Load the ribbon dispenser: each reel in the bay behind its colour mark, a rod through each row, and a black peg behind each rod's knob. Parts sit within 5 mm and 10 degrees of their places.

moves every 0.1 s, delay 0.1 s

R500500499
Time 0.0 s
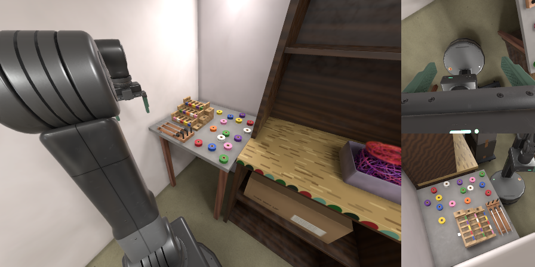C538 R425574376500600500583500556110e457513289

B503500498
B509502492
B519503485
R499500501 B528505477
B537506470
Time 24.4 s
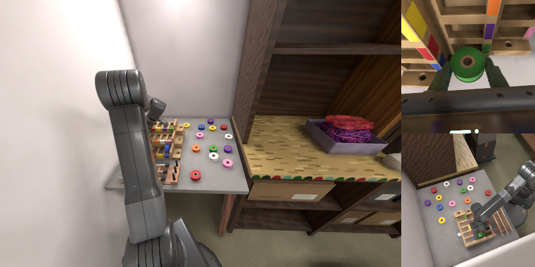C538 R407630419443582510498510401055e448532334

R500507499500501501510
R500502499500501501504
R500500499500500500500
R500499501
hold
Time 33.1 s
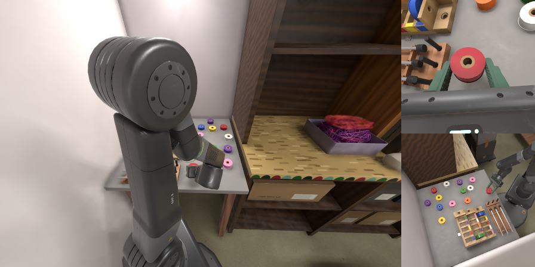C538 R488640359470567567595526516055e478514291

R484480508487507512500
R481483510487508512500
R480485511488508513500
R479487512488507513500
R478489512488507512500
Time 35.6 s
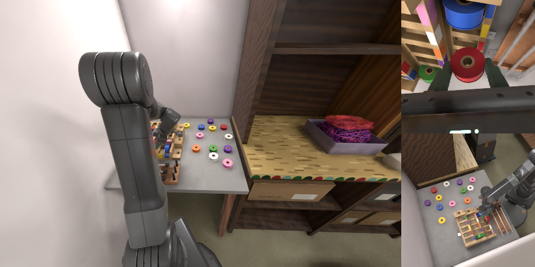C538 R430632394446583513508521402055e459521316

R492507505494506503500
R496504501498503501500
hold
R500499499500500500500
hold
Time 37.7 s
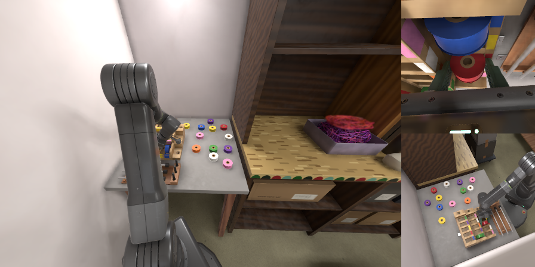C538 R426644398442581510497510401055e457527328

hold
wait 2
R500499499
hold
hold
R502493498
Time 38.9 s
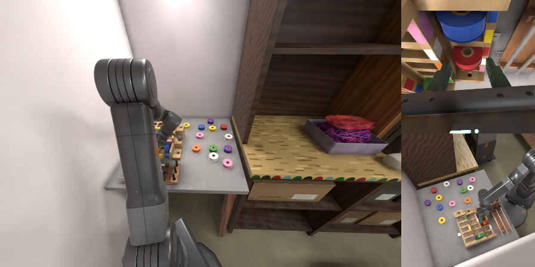C538 R432636396445582513502517401059e460522319

R533494492514489493500
R534497492514490493514
R534498492513490492500
R534499492514490492500
R534500491514489493500
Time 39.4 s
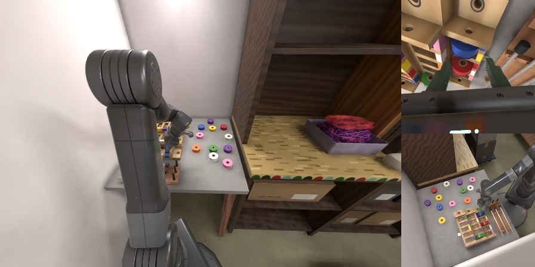C538 R449633393451584523522537410067e465519312

R534500492514489493500
R534500492514490492500
R533501492514490492500
R533501492514489492500
R533501492513489493500
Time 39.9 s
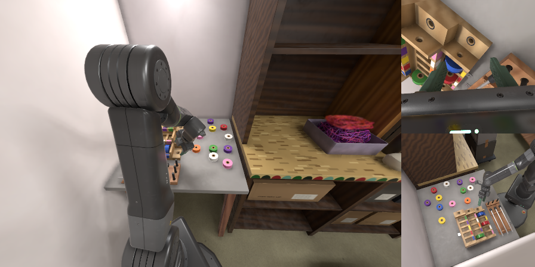C538 R470634388458582538547556432073e472517306

R533501492513490492500
R534502492513490491500
R534502492512490489500
R535503492511491488500
R535503492510492486500
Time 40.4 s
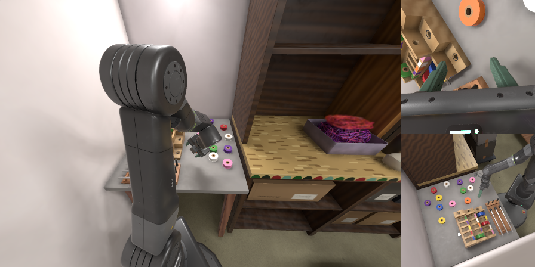C538 R489635384463579549568559457073e478517304

R535504491509493484500
R534504491508494484500
R534504492508495484500
R535504492508494484500
R535504492508494483500
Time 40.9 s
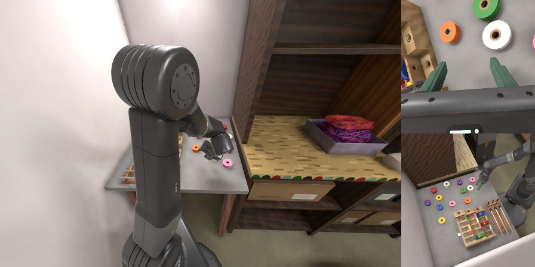C538 R506637380477578558586544474073e481517302

R534505492508494483500
R533505492508494484500
R533506492508494484500
R533507493508495484500
R529508493507495485500
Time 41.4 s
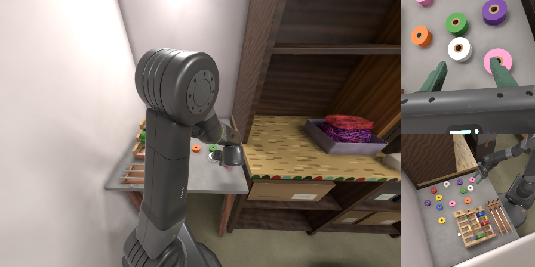C538 R526640376493573568598519490073e489519302

R523508494506495487500
R513506497504497492500
R505503499502499496500
hold
R499500499
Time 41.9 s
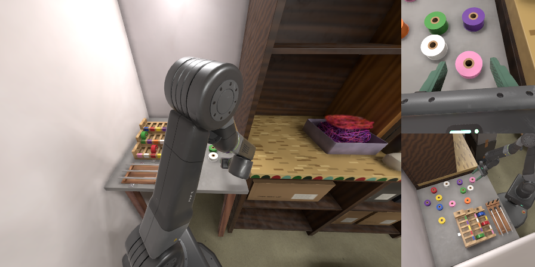C538 R536644374502567574600500497073e498522303

hold
R499500500
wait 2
R498500501
hold
R498500501
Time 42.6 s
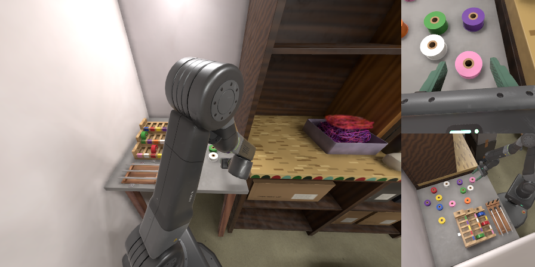C538 R536644374502567574600500497073e498522303

hold
hold
R499501503502499500500
R499504506505499500500
R500511507507500499500
R500516507508500499500
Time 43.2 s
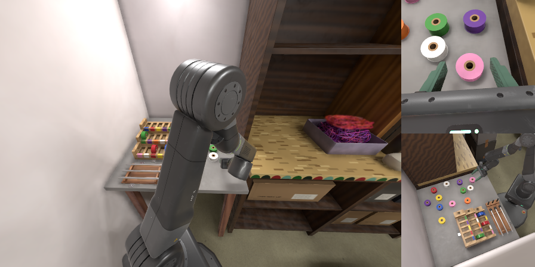C538 R536645376501564577600501498073e501523305

R500518504506500500500
R500517501503500500500
R499511499
R499506500
hold
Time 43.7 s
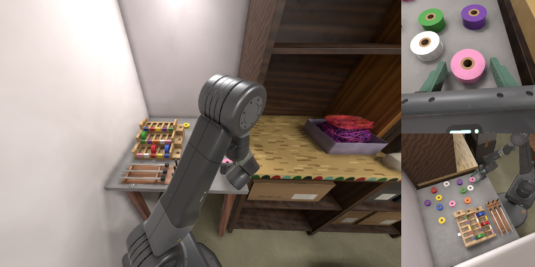C538 R536654378502558582600500498073e512530310

R499501500
R499500499500500500479
hold
hold
R499499500
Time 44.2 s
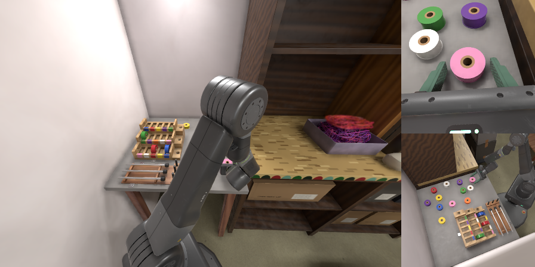C538 R536655378502558582600500498062e513531310

hold
hold
R499500500500500500495
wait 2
R497494500500501501500
R493489500499502503500
R483483501496502507500
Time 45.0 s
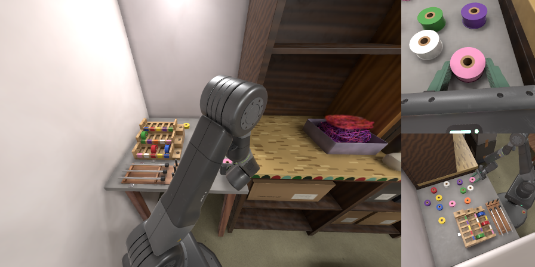C538 R536654378502558582600501497056e512530310

R473480503493503511500
R465480505492505514500
R461483505491506515500
R460485505491506516500
R459485505491506516500
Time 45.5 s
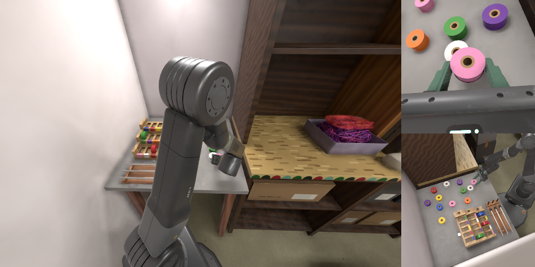C538 R521644380495567574597521488056e493521306

R458486506492505516500
R458487506492505516500
R458488505491506516500
R457488505491506516500
R457488505492506516500
